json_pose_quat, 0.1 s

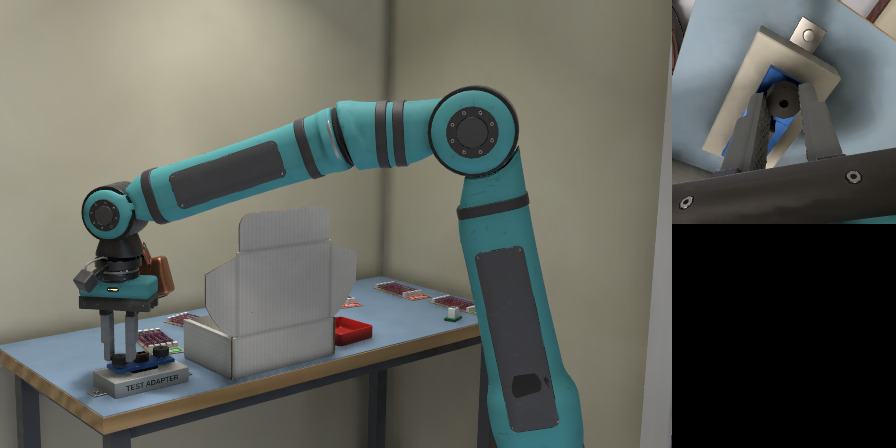R 721 29 59, 0 0 -100, 99 12 0, 23. Camera 77 1273 498, 23 -96 -17, -97 -24 2
{"arm": {"position": [0.721, 0.029, 0.059], "rotation": [0.000, 0.664, 0.748, 0.001], "gripper": 0.023}}

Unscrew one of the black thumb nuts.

{"arm": {"position": [0.720, 0.029, 0.060], "rotation": [0.000, 0.619, 0.785, 0.001], "gripper": 0.000}}
